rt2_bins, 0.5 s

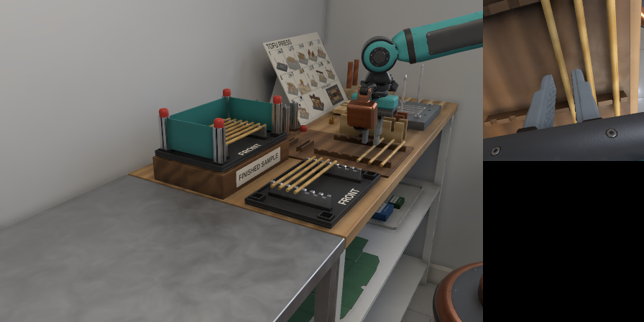R 460 247 53, 0 0 -100, -98 -21 0, 20. Base. Camera -117 1295 439, 67 -65 -36, -70 -71 -1

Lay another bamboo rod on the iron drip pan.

0 128 128 115 128 128 128 210 128 128 128
